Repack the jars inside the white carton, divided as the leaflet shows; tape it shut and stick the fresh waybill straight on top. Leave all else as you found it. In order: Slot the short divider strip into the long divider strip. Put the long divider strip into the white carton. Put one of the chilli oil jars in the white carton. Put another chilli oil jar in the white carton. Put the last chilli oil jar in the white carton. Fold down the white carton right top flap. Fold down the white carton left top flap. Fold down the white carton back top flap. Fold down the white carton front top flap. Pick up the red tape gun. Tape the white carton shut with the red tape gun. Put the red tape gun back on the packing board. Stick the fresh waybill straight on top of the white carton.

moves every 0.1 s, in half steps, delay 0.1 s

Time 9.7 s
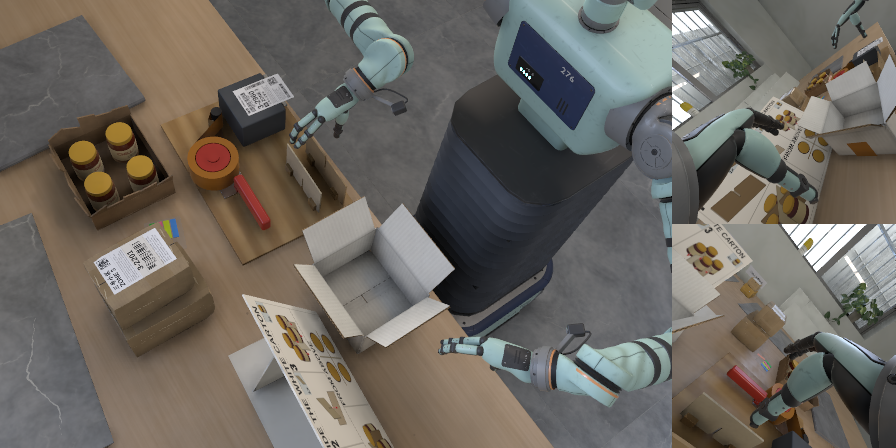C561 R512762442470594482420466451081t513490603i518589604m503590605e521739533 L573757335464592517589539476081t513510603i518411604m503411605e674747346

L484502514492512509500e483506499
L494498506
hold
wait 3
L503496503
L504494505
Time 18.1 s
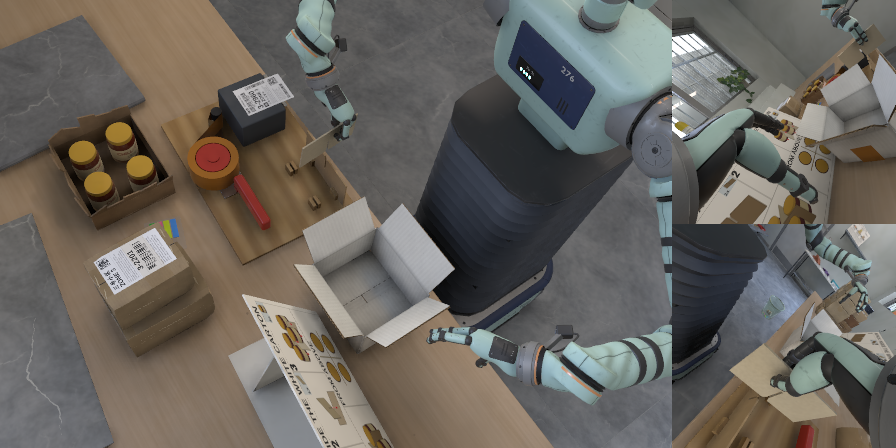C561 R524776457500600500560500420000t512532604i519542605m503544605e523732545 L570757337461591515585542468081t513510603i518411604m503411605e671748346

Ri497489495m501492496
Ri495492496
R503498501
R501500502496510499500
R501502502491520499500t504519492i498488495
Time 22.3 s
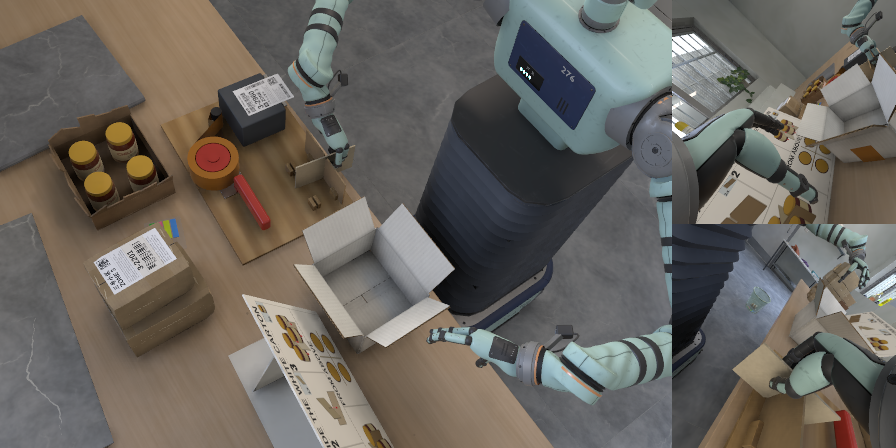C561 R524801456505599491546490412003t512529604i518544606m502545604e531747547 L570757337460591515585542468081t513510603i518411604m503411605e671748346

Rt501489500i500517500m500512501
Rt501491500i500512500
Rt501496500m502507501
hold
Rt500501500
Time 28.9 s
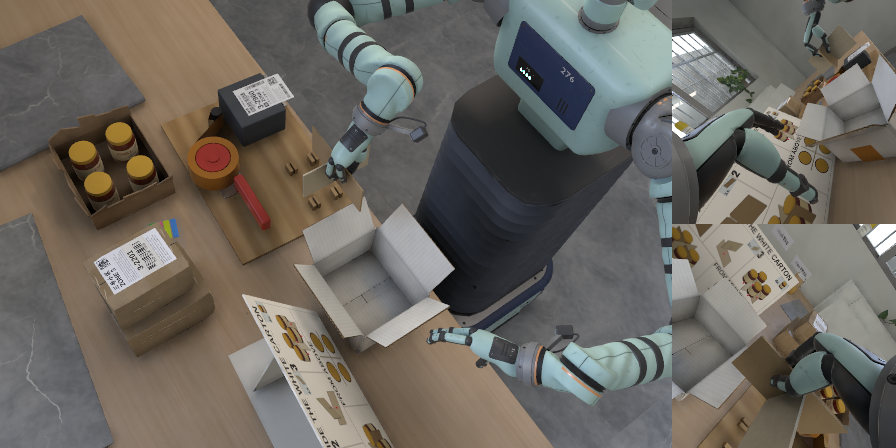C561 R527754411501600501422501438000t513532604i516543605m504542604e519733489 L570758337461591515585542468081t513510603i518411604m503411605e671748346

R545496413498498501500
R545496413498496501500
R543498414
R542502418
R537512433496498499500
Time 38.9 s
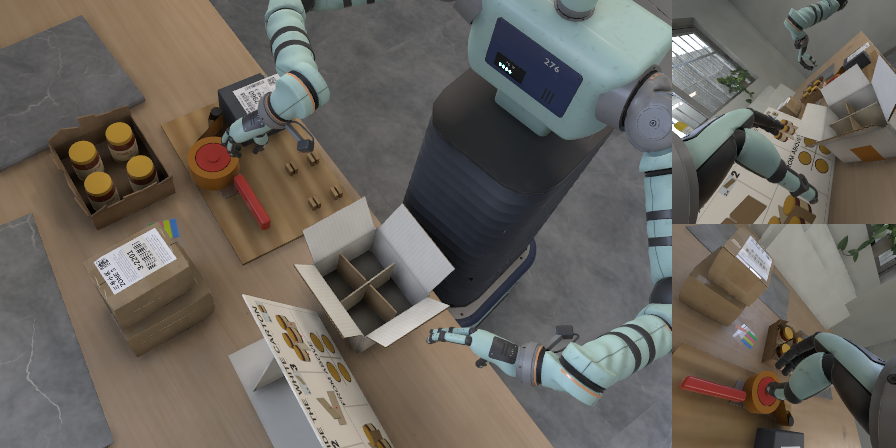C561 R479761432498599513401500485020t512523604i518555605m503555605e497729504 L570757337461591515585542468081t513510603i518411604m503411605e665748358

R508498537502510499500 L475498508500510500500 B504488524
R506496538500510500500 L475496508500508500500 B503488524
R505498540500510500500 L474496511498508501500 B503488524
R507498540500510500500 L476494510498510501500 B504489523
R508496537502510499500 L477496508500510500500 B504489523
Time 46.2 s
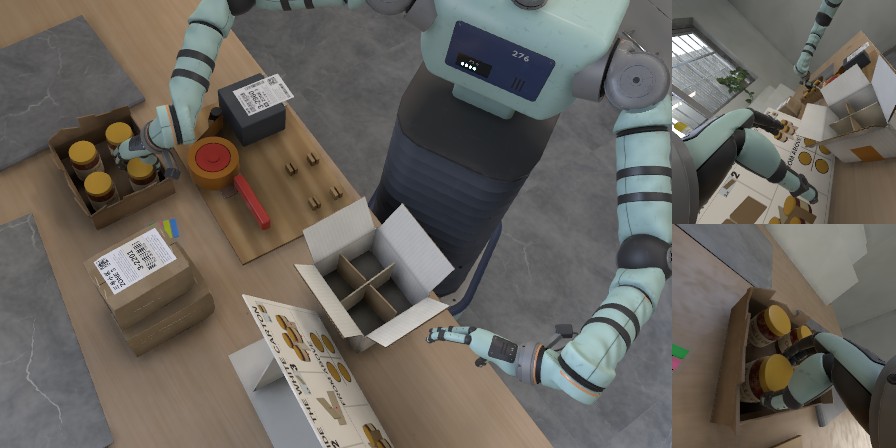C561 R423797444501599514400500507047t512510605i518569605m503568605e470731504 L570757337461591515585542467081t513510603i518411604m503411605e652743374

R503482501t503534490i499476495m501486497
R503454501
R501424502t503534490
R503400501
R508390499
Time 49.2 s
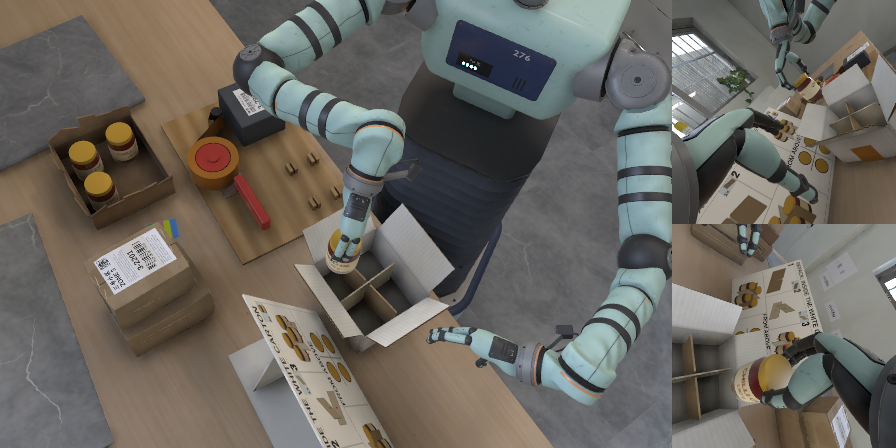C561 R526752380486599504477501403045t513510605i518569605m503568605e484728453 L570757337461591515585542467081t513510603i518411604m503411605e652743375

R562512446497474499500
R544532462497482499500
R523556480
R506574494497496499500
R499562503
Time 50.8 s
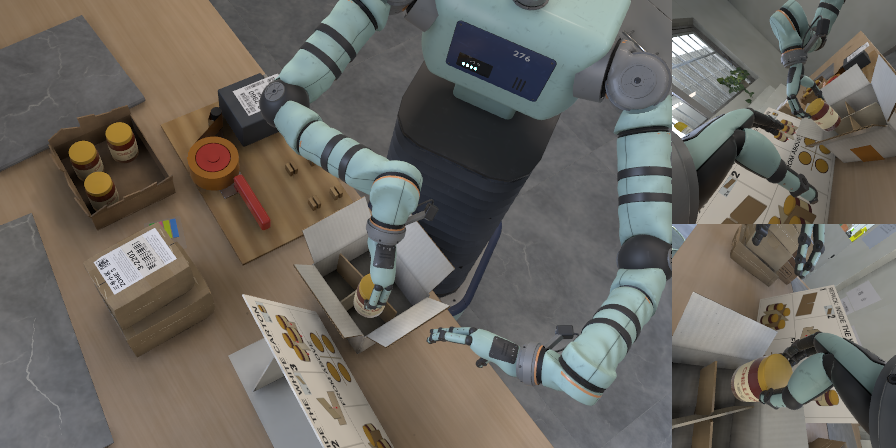C561 R538769368486599501495500400045t514510605i518569605m503567605e496741446 L570757337461591515585542467081t513510603i518411604m503411605e652743375

R501516502t501534490
R500538500
R501550502
R501554502
R499558503
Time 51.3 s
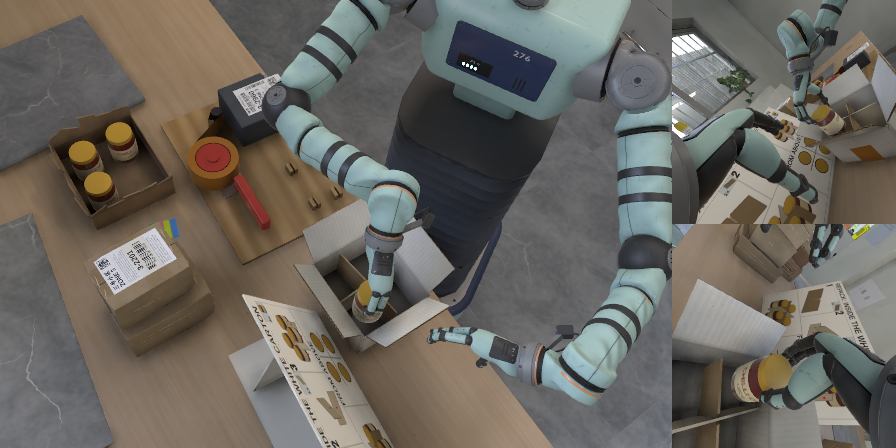C561 R538777368486599501495500400045t514510605i518569605m503567605e497745447 L570757337461591515585542467081t513510603i518411604m503411605e652743375

R499558504
R501552504
R501546504
R499536503
R499522503
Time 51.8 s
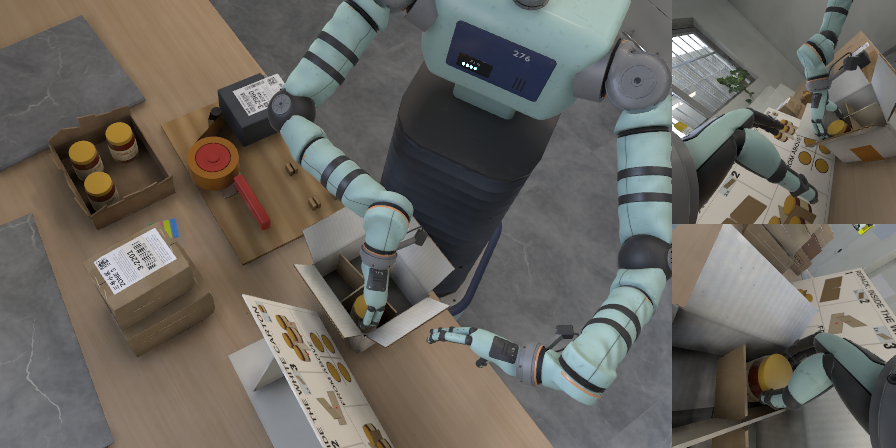C561 R538794368486599501495500400045t514510605i518569605m503567605e500753451 L570757337461591515585542467081t513510603i518411604m503411605e652743375

R501508504
hold
hold
hold
R501498502t501526494i499482497m501490497
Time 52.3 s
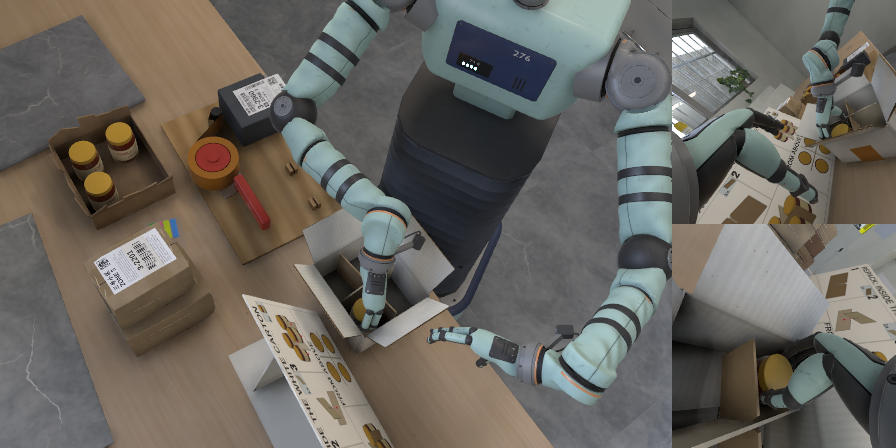C561 R538796368486599501495500400045t513510605i518569605m503567605e500754451 L570757337461591515585542467081t513510603i518411604m503411605e652743375

Rt500509499i500494499m500496499
Rt500499500i500501500m500501500
Ri500502500m500501500
Rt500499500i500502500m500502500
Rt500499500i500502500m500502500
Rt500494500i500505500m500506500
Rt500494500i500506500m500508500
Rt500496500i500503500m500508500
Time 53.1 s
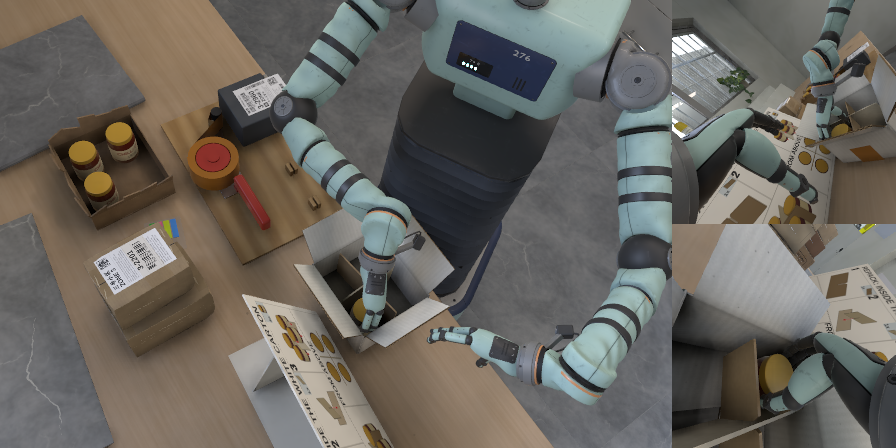C561 R538796368486599501495500400056t513505605i518574605m503572605e500754451 L570757337461591515585542467081t513510603i518411604m503411605e652743375

Rt500500499i500499500m500506500
R499492503t500502500
R499472503m500503499
R499446503
R498416501
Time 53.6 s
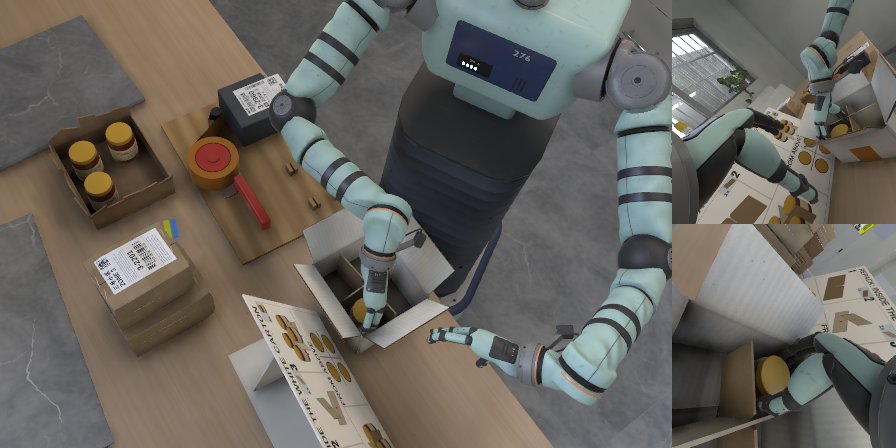C561 R538791368487599501495500400060t513504604i518575605m504579605e499752450 L570757337461591515585542467081t513510603i518411604m503411605e652743375

R499396503500502500500m500498500
R494396508500504500500m500496501
R485406513501506502500m500495501e481450487
R467430528501512502500
R447454543500518500500
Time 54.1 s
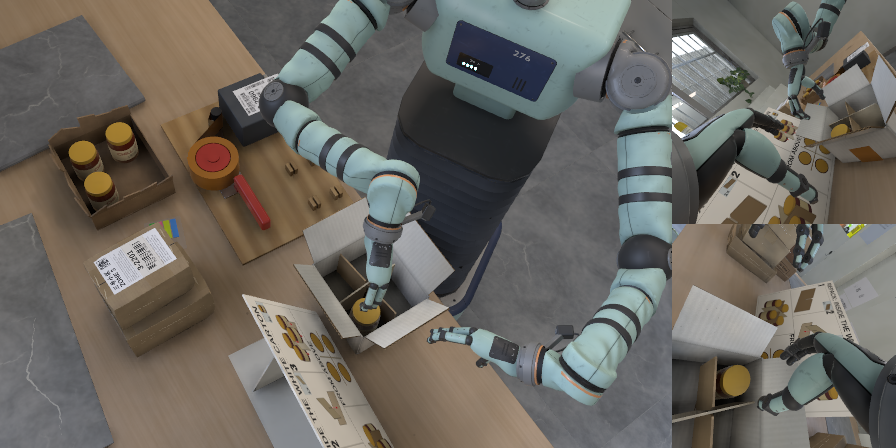C561 R535768370486599501491500400058t513504605i518574605m503575605e496742447 L570757337460591515585542467081t513510603i518411604m503411605e652743375

R429476558502524499500
R417492566502530499500
R412498570502532499500
R412498572502530499500
R414498571501530502500
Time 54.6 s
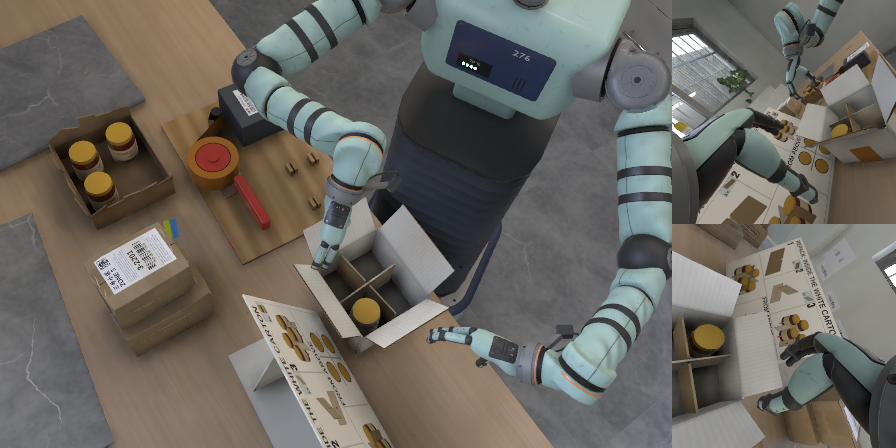C561 R515764386488599504467500406057t513504605i518574605m503574606e483738461 L570757337461591515585542467081t513510603i518411604m503411605e652743375

R413498569501532502500
R413498569502532499500
R412498570502532499500
R411500568503532501500
R410502564503532501500
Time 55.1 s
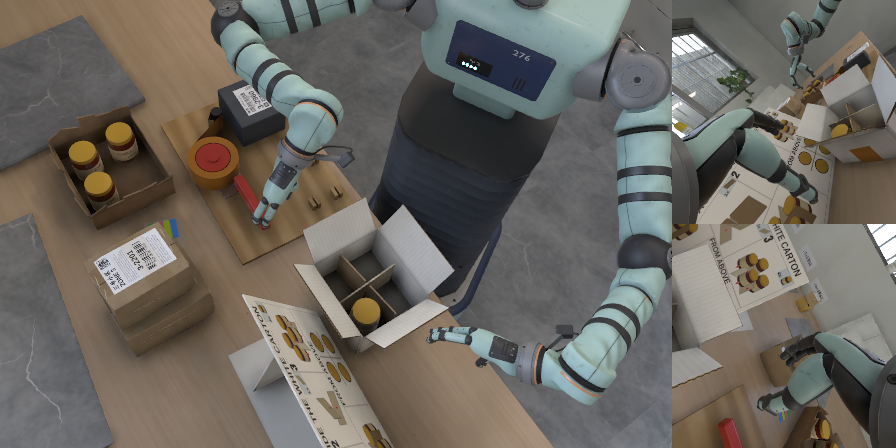C561 R491764405489599507441500419057t513504605i518574605m503574606e472732482 L570757337461591515585542467081t513510603i518411604m503411605e652743375

R408502558501532502500
R408502554500532500500e494484557
R406504548502534499500
R405506542503534501500
R403508537501532502500
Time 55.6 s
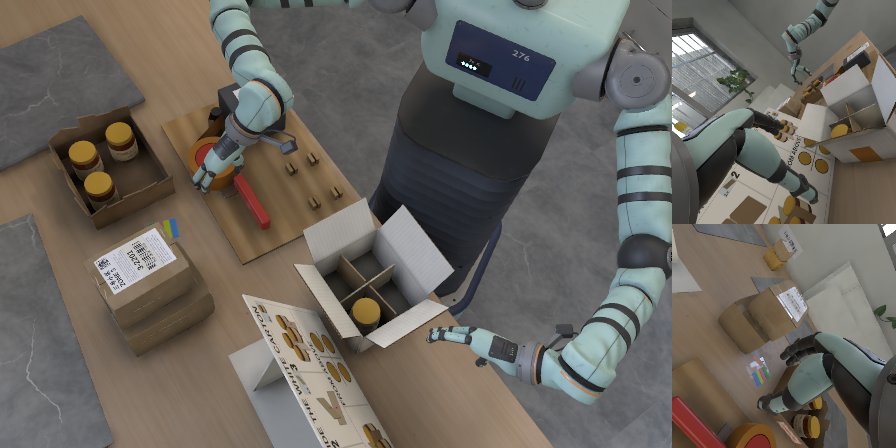C561 R465765420493599511419501441057t513504605i518574605m503574606e469726501 L570757337461591515585542467081t513510603i518411604m503411605e652743374

R401510533499532503500
R398512528501534502500
R396514522501536502500
R396516518501536502500
R398516517501534502500
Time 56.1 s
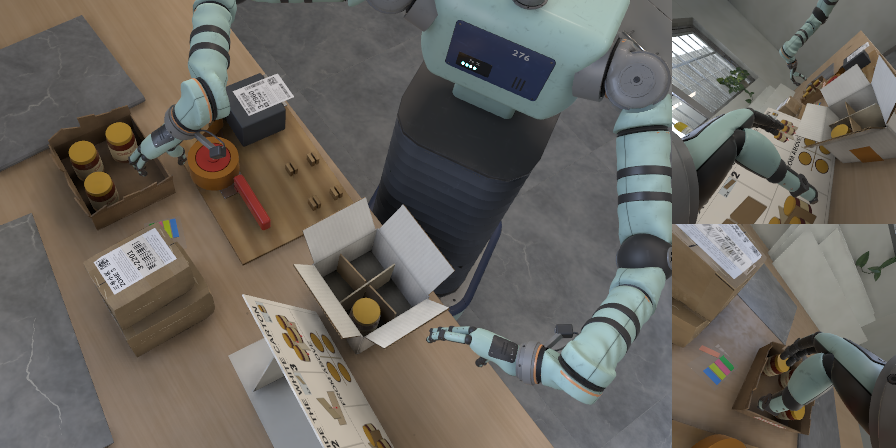C561 R437769428497599513405501470057t513504605i518574605m503574606e469724504 L570757337461591515585542467081t513510603i518411604m503411605e652743374

R396514518499534503500
R396516516499534503500
R404522515501532504500
R418532513501528504500
R450550508499518504500
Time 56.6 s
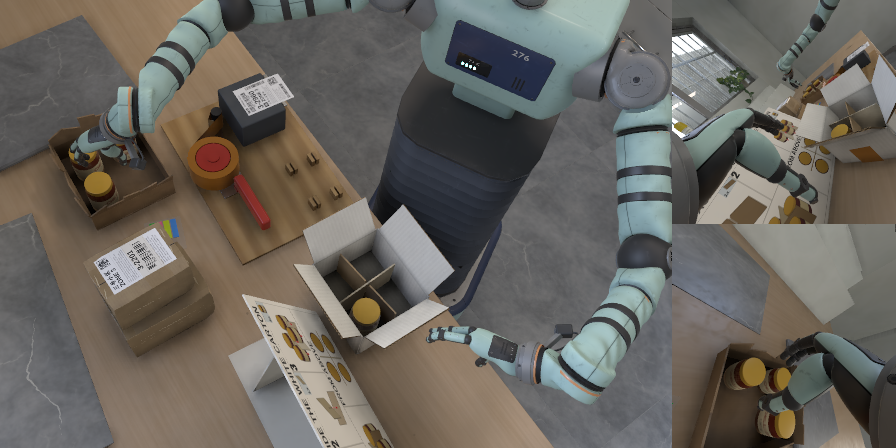C561 R408775432502599514400502502057t513504605i518574605m503574606e470729492 L570757337461591515585542467081t513510603i518411604m503411605e652743374

R482562504
R498540501
hold
hold
R504496501
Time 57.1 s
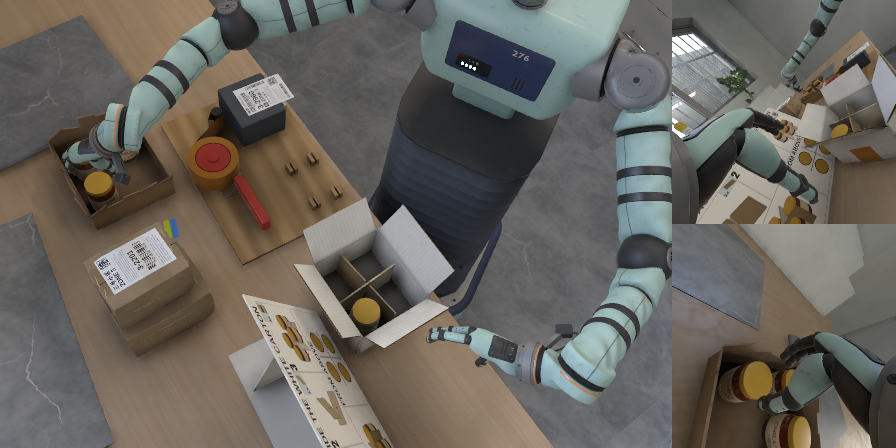C561 R403786433501599514400500507057t513504605i518574605m503574606e472734485 L570757337461591515585542467081t513510603i518411604m503411605e652743374

R503496501500500500500
R503496501
R503504501t500494500i500505500m500506500
R501518502i500506500m500507500
R501526502
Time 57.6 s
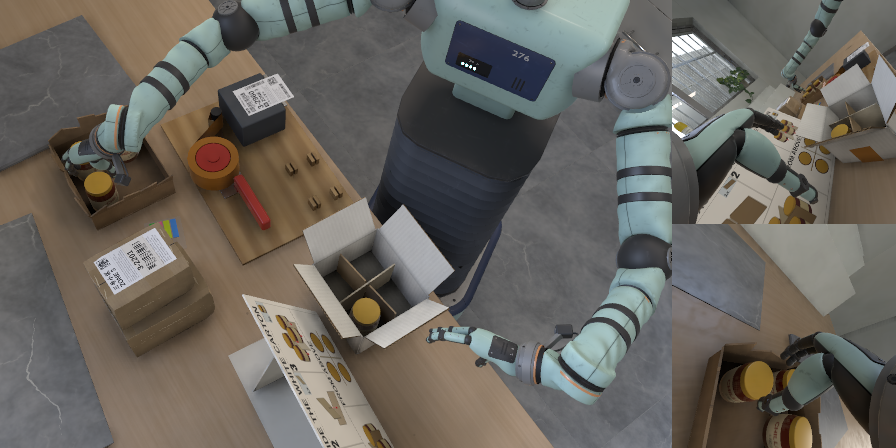C561 R403787433501599514400500507062t513502605i518577605m503577606e472734485 L570757337461591515585542467081t513510603i518411604m503411605e652743374

R503530501
R503530503
R503532501t500499500
R503524501
hold
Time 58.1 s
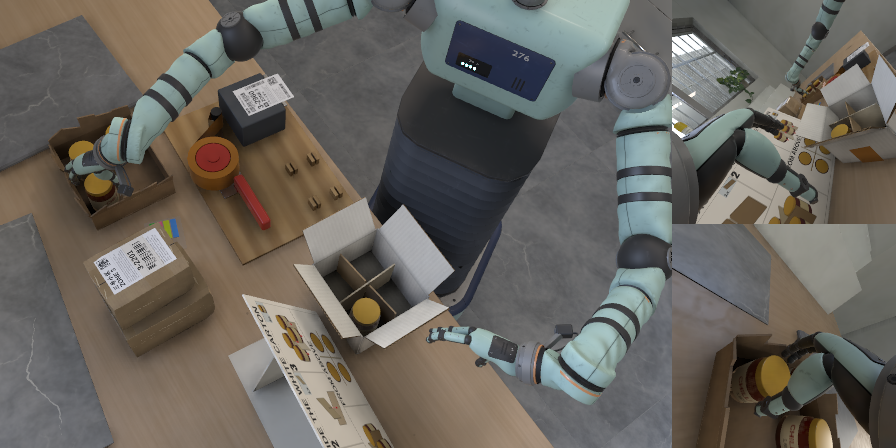C561 R403797433501599514400500507070t513498605i518580605m503581606e474738482 L570757337461591515585542467081t513510603i518411604m503411605e652743374

hold
R503494503
hold
Rt500505500i500494500m500496500
hold
Rm500496500
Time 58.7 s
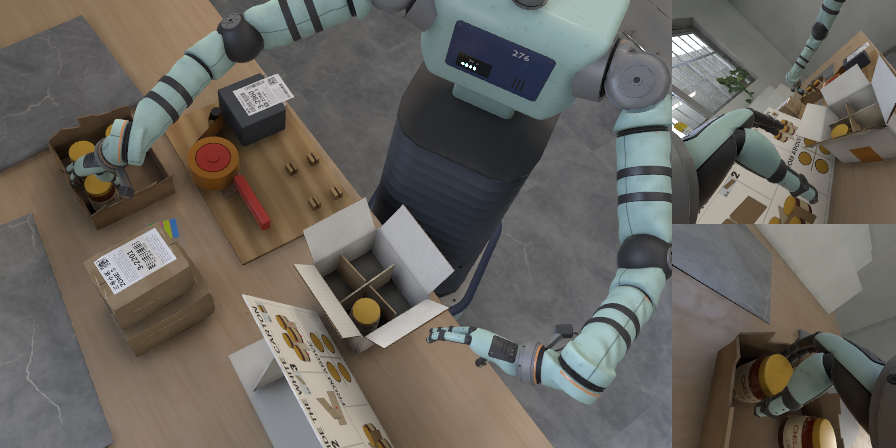C561 R403797433501599514400500507069t513499605i518579605m503580606e474739482 L570757337461591515585542467081t513510603i518411604m503411605e652743374

Rt500504500i500495500m500495500
Rt500504500i500494500m500495500
Rt500504500m500495500
Rt500504500i500495500m500495500
Rt500504500i500499500m500495500
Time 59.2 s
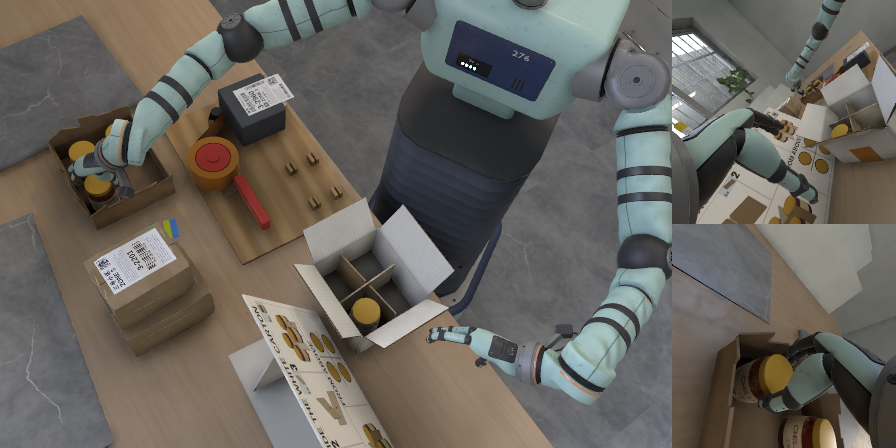C561 R403797433501599514400500507053t513506605i518570605m504572606e474739482 L570757337461591515585542467081t513510603i518411604m503411605e652743374

Rt500504500m500495500
Rt500499500m500495500
Rt500501500m500499500
Rt500513499i499491500m500496499
Rt502527496i499483498m500492498
Rt503536492i499477496m500488497
R503480501t503534491
R503454501t503535490i499476494m501487496
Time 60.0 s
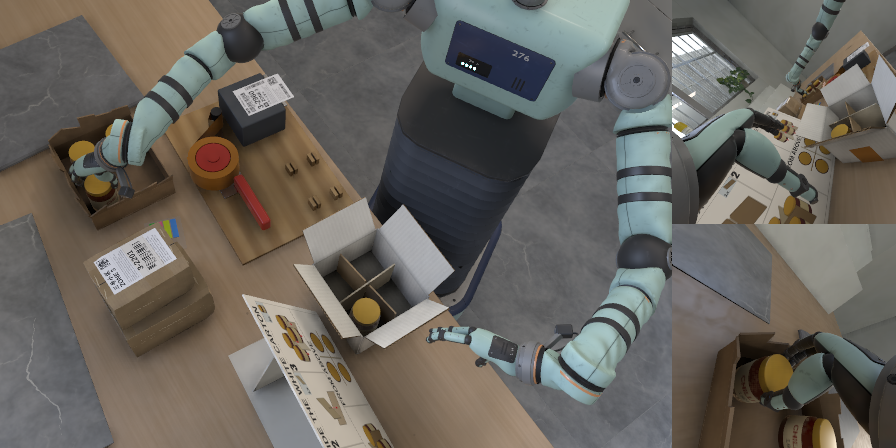C561 R403797433501599514400500507046t513509605i518569605m503567605e474739482 L570757337461591515585542467081t513510603i518411604m503411605e652743374

R503424501
R503396503
R509388501e487454513
R519394500500496500500e488456515
R537412496500490500500e491468524
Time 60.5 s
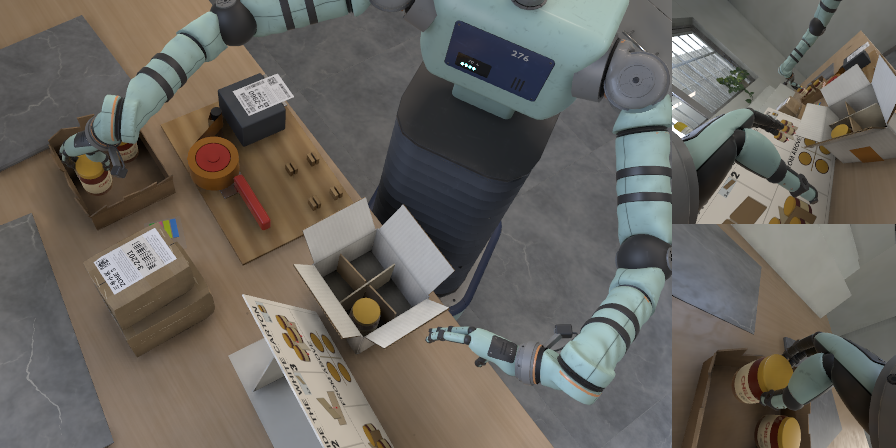C561 R403777433501599514400500507045t513509605i517568605m503566605e471731487 L570757337461591515585542467081t513510603i518411604m503411605e652743374

R559432493500482500500e494478538
R581450490500474500500e493482542
R599464486501470497500e496482546
R609472485501466497500
R611474484501466497500
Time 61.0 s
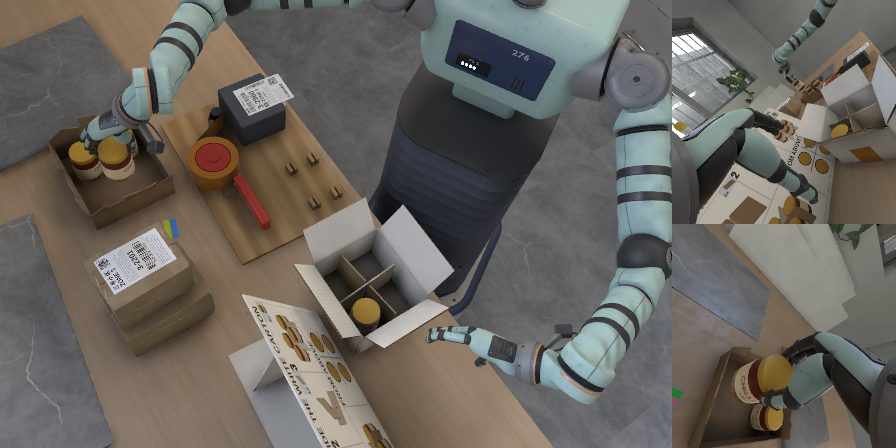C561 R423761430497599514401499484045t513509605i517568605m503566605e469722501 L570757337461591515585542467081t513510603i518411604m503411605e652743375

R611474484501466497500
R610476482501466497500
R607476481499466498500
R606478477499464498500
R605480473501464497500
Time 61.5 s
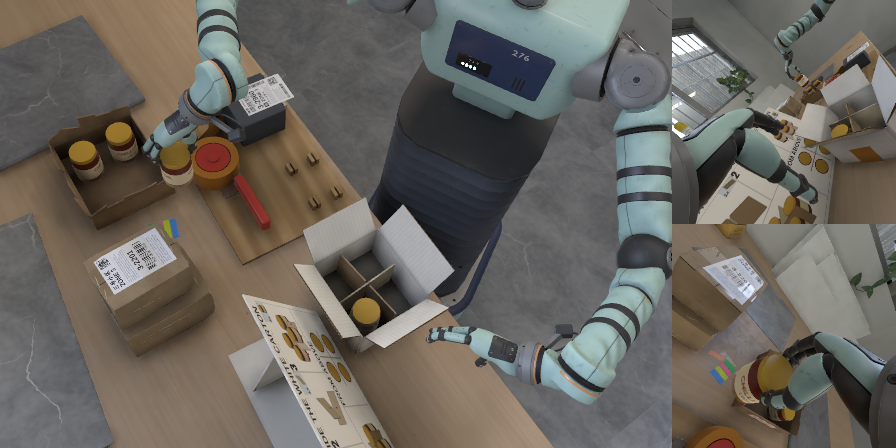C561 R452756424492599512412499453045t513509605i517568605m503566605e468719505 L570757337461591515585542467081t513510603i518411604m503411605e652743374

R605482467501464497500
R603486461499462498500
R602486458499462498500
R599488456501462497500e506530437
R598490452499460498500
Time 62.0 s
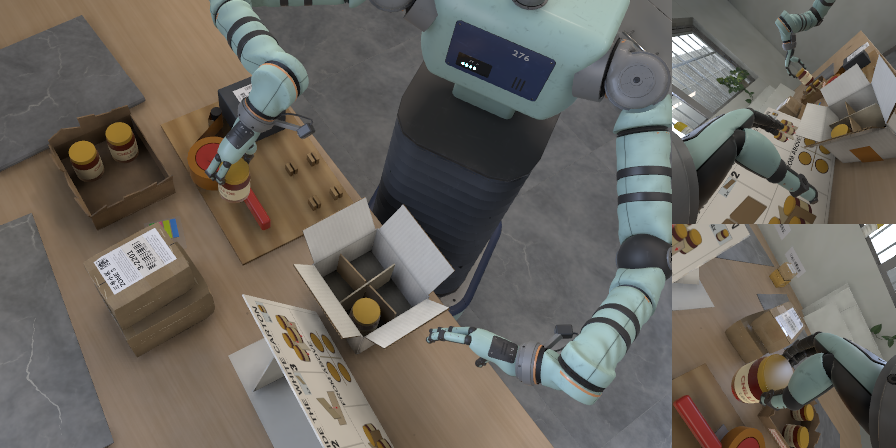C561 R479753414489599510433500426045t513509605i517568605m503566605e469723493 L570757337461591515585542467081t513510603i518411604m503411605e652743374

R598494446499460498500
R595494443499460498500
R595494443499460498500
R595496443500460500500
R593496444498462501500e539532422
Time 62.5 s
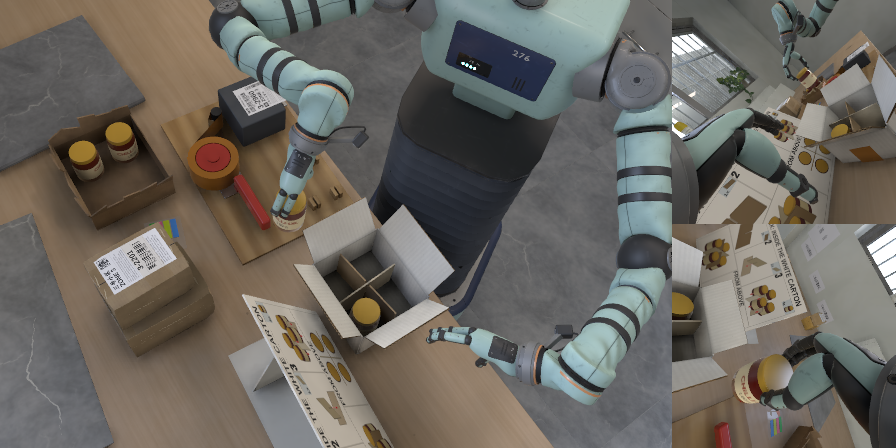C561 R502752400487599506462500408045t513509605i517568605m503566605e473728476 L570757337461591515585542467081t513510603i518411604m503411605e652743375

R591496444497462499500t502535490i500477495m500488498e544534428
R577510453499468498500
R554534467499476498500
R530556484497486499500
R511574496
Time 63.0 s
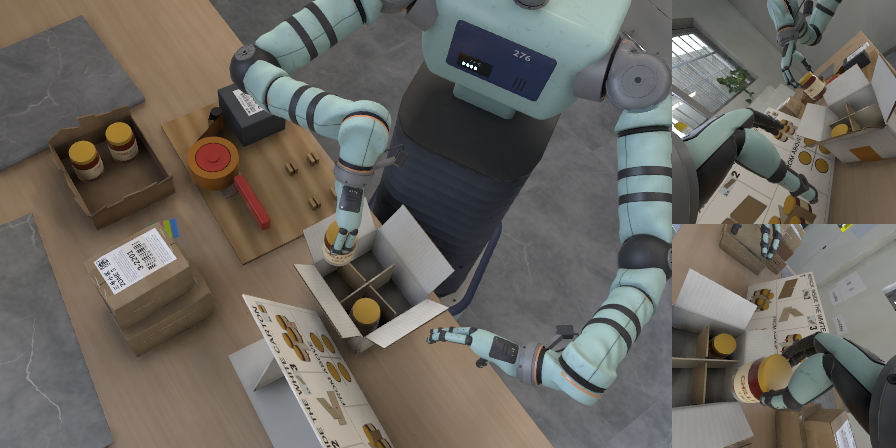C561 R524758385486599502493501400045t512510605i518568605m503566606e484739460 L570757337461591515585542467081t513510603i518411604m503411605e652743375

R503564501
R501528502
hold
R501496504
hold
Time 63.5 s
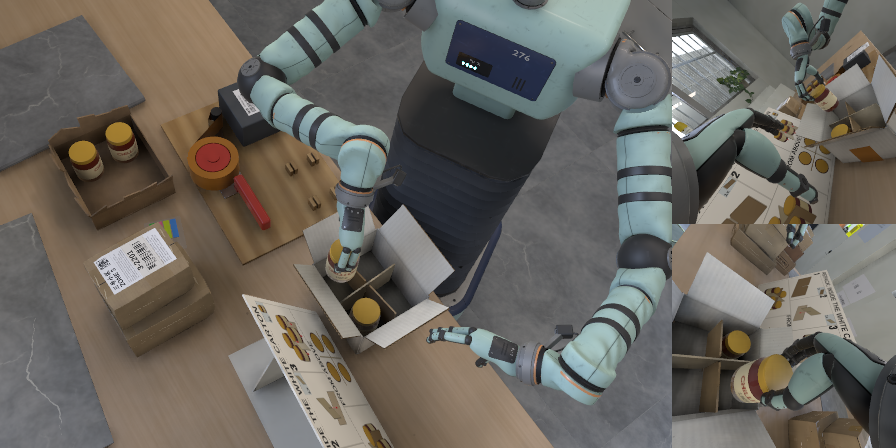C561 R525769385486599501494500400045t512510605i518568605m503566606e485745462 L570757337461591515585542467081t513510603i518411604m503411605e652743375

R501508502
R498528501
R498544501500502500500
R501552502
R501556502
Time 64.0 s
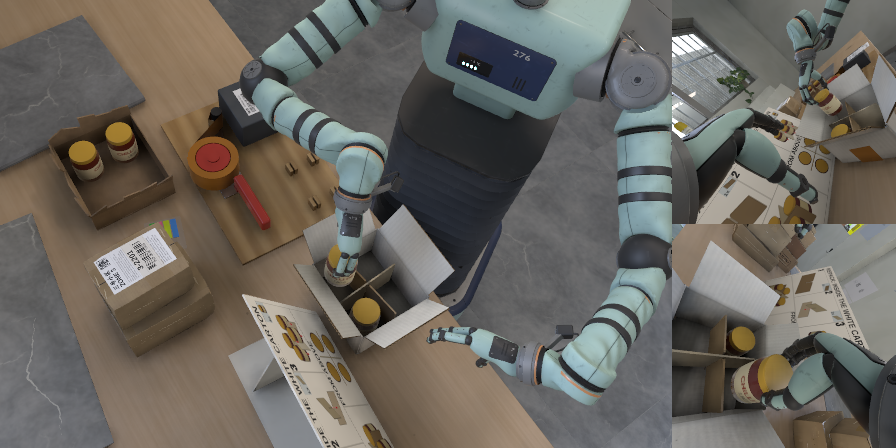C561 R525777385486599501493500400045t512510605i518568605m503566606e487750465 L570757337461591515585542467081t513510603i518411604m503411605e652743375

R501556502
R501554504
R501552504
R501544504
R501530502
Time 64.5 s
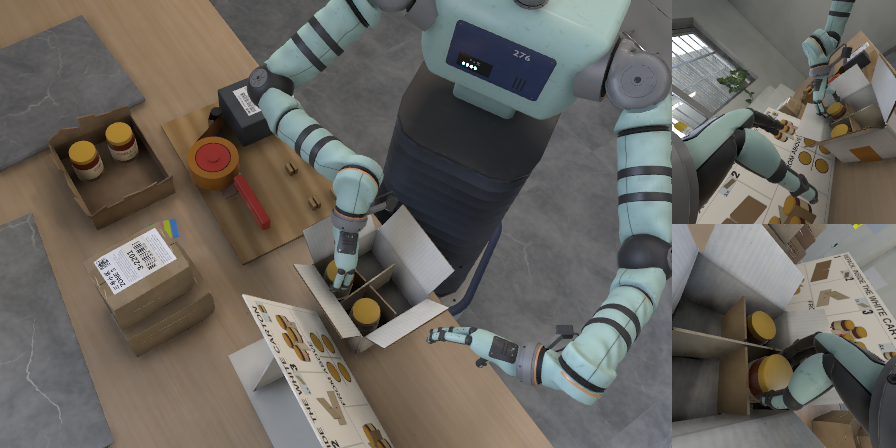C561 R525792385486599501493500400045t512510605i518568605m503566606e489757468 L570757337461591515585542467081t513510603i518411604m503411605e652743375

R501516502
hold
hold
hold
R499498503t502522496i499485498m501493498
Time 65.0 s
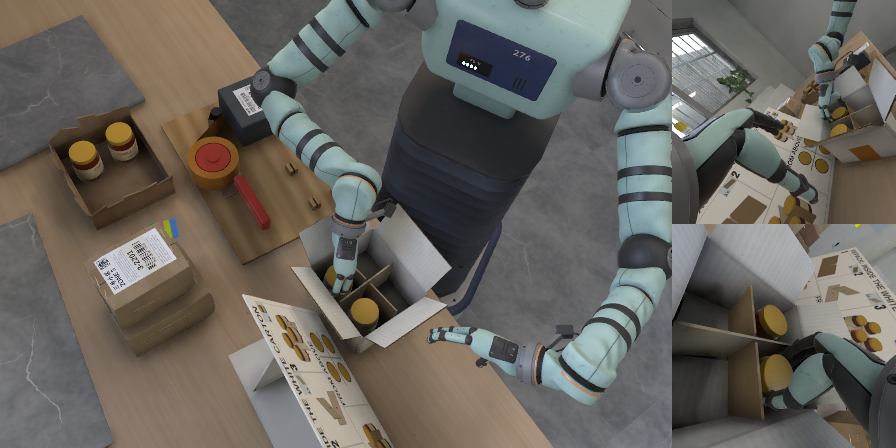C561 R525796385486599501493500400045t512510605i518568605m503566606e490759469 L570757337461591515585542467081t513510603i518411604m503411605e652743375

Rt500504500i500497500m500499500
R501498502t500499500i500501500m500501500
Rt500499500i500501500m500501500
Rt500499500i500502500m500502500
Rt500498500i500502500m500503500
Rt501493500i500507500m500508500
Rt501495500m500509499
Rt501498500i499503500m500508499
Rt501502500i499499500m500506499
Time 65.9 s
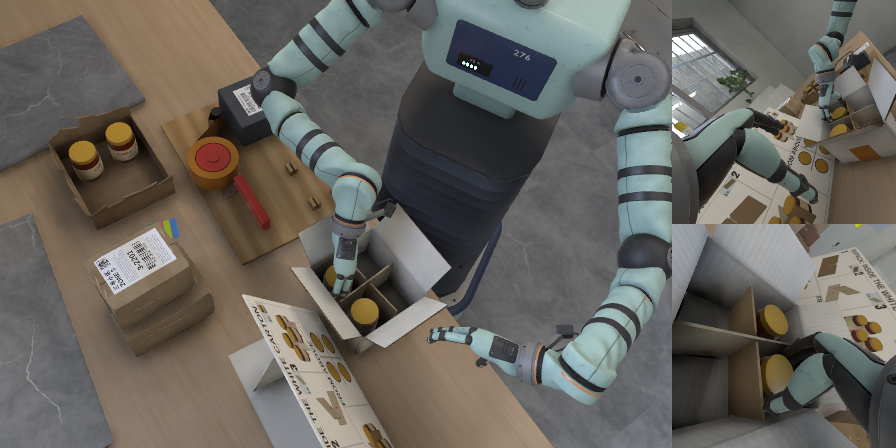C561 R525797385486599501493500400060t512502605i519576606m503573606e490759469 L570757337461591515585542467081t513510603i518411604m503411605e651743375

R498488501m500504499
R498464501i500498500
R501436502t500501500
R501410502m499501500
R499396503m499498501
